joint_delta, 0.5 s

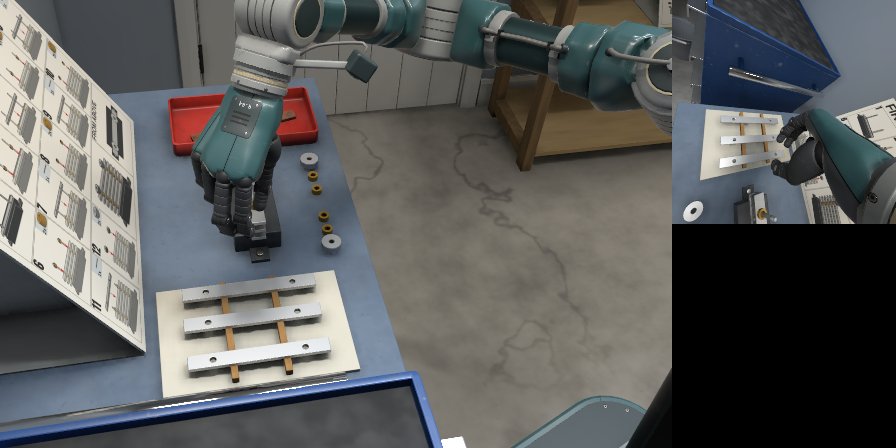R joints 45 73 -22 100 90 -80 -13, 513 -356 136, 0 0 -100, 85 53 0, 27, tips 15 26 124, 24 67 125, 7 68 125, -10 40 66, -21 39 60. Torso joints 556. Camera 825 211 782, -42 -56 -72, -82 57 5

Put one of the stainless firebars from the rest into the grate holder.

R599306424370521388218501t500500500i500501500m500500500r500500499l500500499
